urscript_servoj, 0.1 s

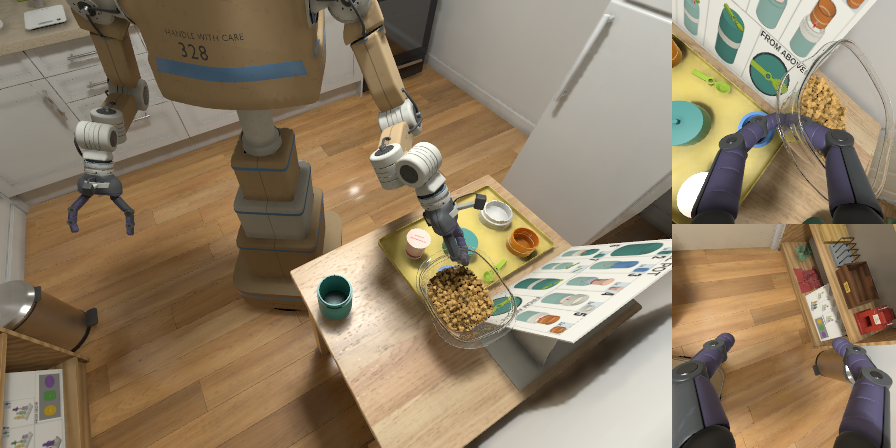R joints -15 20 -7 125 3 -72 88, 379 -339 137, 61 -13 -78, 19 -93 31, 106, tips 0 -62 146, 0 61 147. L joints 16 29 -11 98 62 -84 116, 446 555 203, 41 52 -75, 91 -28 31, 0, tips 0 6 145, 0 -7 146. Torso joints 580. Base. Camera 797 317 805, -57 -6 -82, -8 100 -2
servoj([-0.2572, 0.3522, -0.1188, 2.1864, 0.0450, -1.2605, 1.5359]) # right
rq_move(40) # right
set_thumb([0.000, -0.062, 0.146]) # right
set_index([0.000, 0.061, 0.147]) # right
servoj([0.2824, 0.5070, -0.1870, 1.7043, 1.0777, -1.4657, 2.0266]) # left
rq_move(255) # left
set_thumb([0.000, 0.006, 0.145]) # left
set_index([0.000, -0.007, 0.146]) # left
set_torso([0.580])
set_base([0.000, 0.000, 0.0000])

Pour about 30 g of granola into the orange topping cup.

servoj([-0.2570, 0.3553, -0.1231, 2.1818, 0.0495, -1.2563, 1.5369]) # right
set_thumb([0.000, -0.061, 0.146]) # right
servoj([0.1902, 0.6021, -0.0773, 1.7954, 1.0505, -1.5677, 1.9550]) # left
set_thumb([0.000, -0.023, 0.125]) # left
set_index([0.000, 0.037, 0.110]) # left
set_torso([0.582])
set_base([0.000, 0.000, -0.0004])
